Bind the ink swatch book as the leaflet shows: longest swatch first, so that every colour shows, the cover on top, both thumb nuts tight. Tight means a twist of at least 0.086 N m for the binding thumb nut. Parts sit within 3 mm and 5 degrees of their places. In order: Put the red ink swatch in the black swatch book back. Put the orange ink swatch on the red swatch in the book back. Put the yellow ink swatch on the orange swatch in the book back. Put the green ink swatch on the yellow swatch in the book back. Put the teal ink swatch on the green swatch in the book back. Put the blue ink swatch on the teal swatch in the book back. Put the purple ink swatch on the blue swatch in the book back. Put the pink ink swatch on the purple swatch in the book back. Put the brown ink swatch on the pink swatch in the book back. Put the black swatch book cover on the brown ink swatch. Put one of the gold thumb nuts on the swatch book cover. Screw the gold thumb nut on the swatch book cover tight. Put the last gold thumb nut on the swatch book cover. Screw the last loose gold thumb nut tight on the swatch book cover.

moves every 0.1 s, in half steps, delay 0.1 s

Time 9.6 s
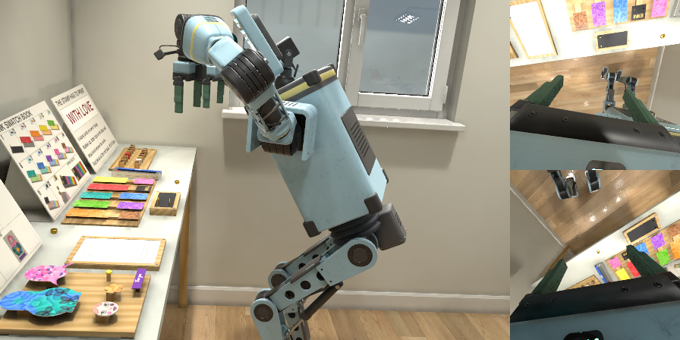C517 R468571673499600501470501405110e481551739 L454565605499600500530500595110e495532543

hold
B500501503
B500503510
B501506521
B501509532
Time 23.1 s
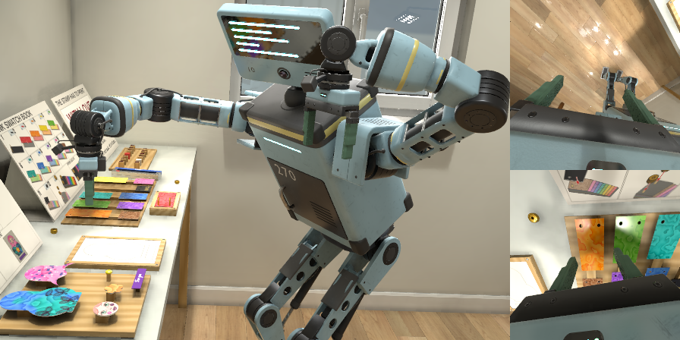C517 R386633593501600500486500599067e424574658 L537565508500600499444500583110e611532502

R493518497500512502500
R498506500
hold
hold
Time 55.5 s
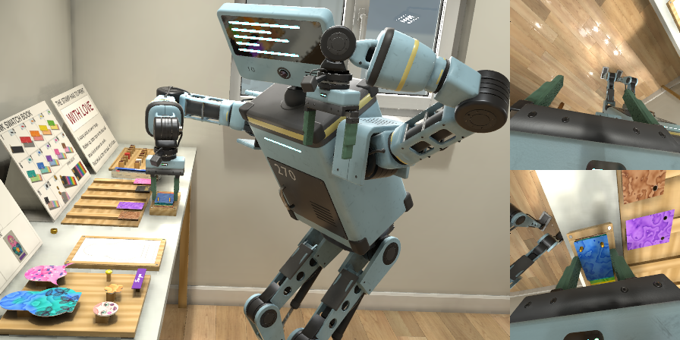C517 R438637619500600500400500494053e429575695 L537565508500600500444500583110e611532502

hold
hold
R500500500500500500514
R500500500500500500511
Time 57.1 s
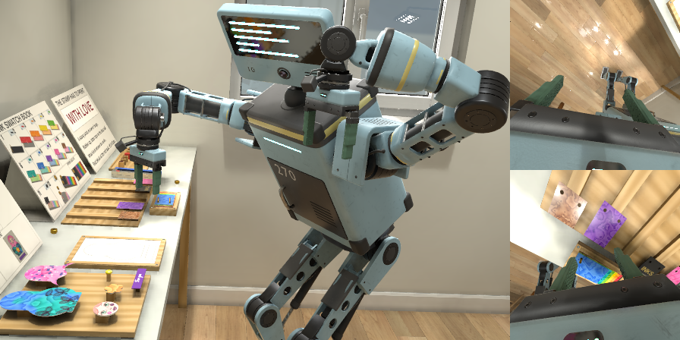C517 R423629615500600500434500575068e428571692 L537565508500600500444500583110e611532502

R454512488500580500500
R461522491500578500500
R471526492500566500503e495502487
R485524495500544502500
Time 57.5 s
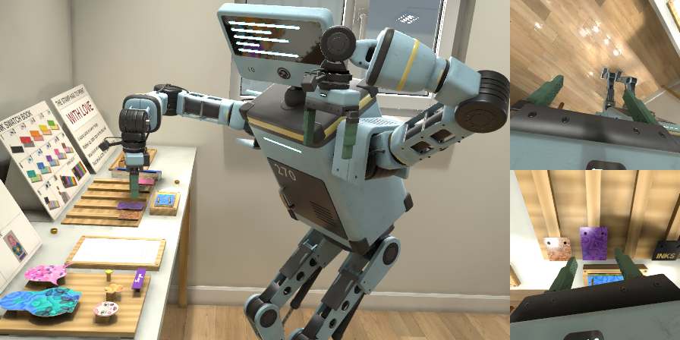C517 R414633613500600500484500599072e427572688 L537565508500600499444500583110e611532502

R494518499500524502496
hold
hold
hold
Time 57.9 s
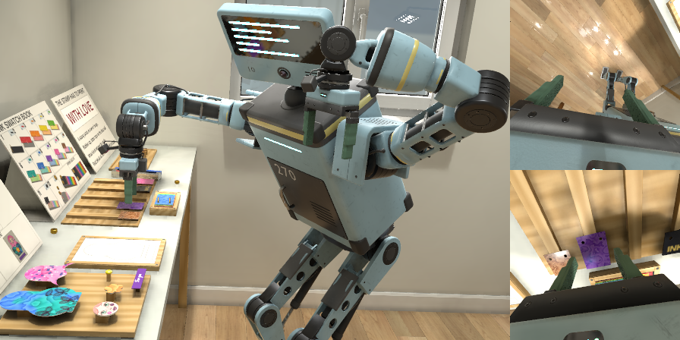C517 R414635613500600500495500600068e427573688 L537565508500600500444500583110e611532502

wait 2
R500510500500500500503
R498520499
R498528500500498500500
R498528500500498500494
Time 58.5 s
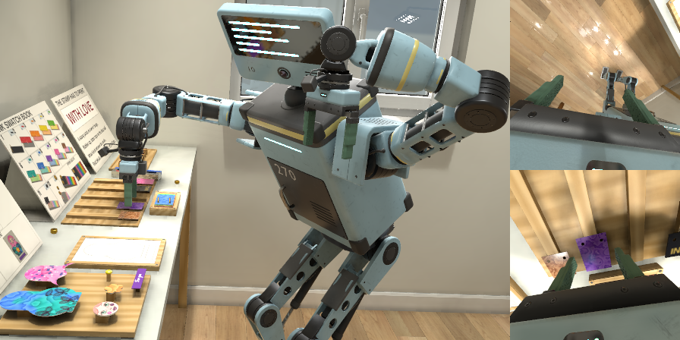C517 R413639612500600500494500600071e426574688 L537565508500600500444500583110e611532502

R500520500
R500510500500500500485
R500502500
hold
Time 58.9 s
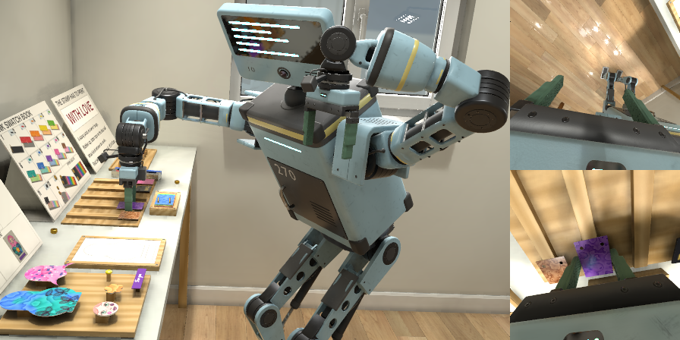C517 R413642613500600500494500600053e426575687 L537565508500600500444500583110e611532502

hold
R500498500
R500484500500498500500
R502468500500492500500
R508458500500466500500
R517458504500438500500
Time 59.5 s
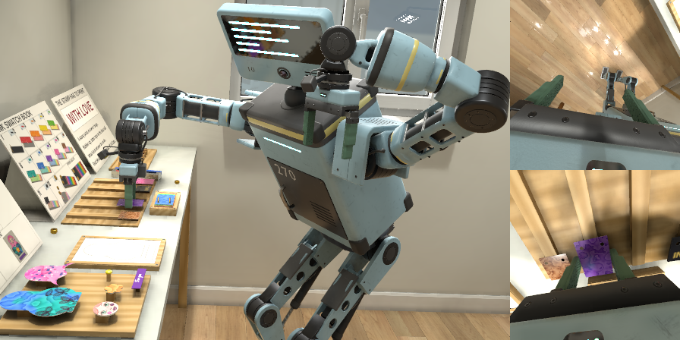C517 R414637612500600500488500599053e427573688 L537565508500600500444500583110e611532502

R529464508500426500500e505484513
R540472511500422500500e506486515 Le502496501
R547482509500420500500e506494517
R550492511500420500500e506500515
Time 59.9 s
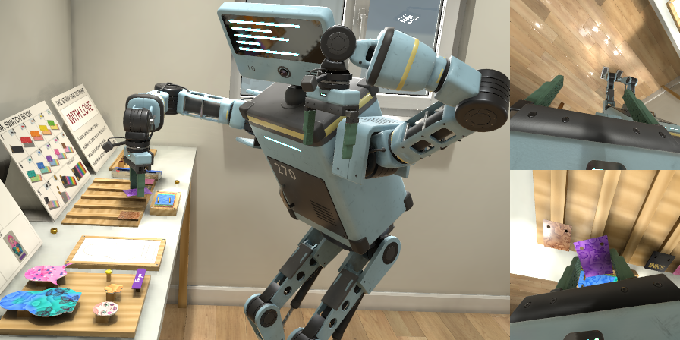C517 R420630614499600500437500578053e428571691 L537565508500600500444500583110e611532502

R550498513502420500500e505498511
R552500512502420500500
R550504513500422500500
R546508512500426498500
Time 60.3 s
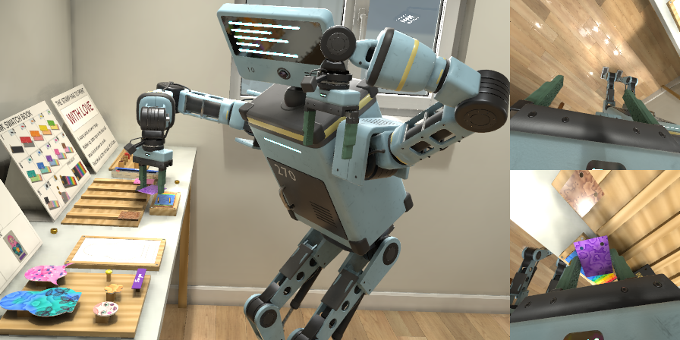C517 R432629617499600500404499529053e429571694 L537565508500600500444500583110e611532502

R535514508500446498500
R521516503500468500500
R509510502500486500500
hold
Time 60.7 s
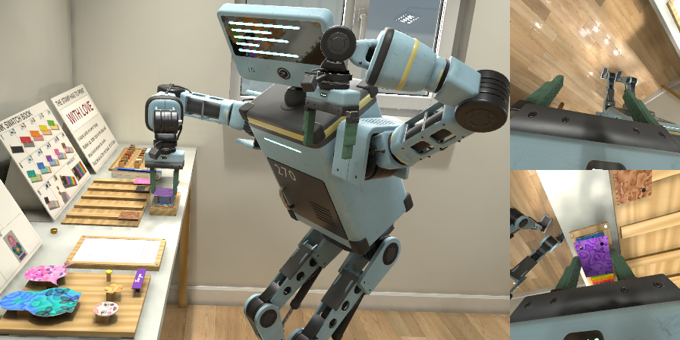C517 R438632619500600500400500495053e429573695 L537565508500600500444500583110e611532502

hold
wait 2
R500502500
R500506500
R500510502500498500500
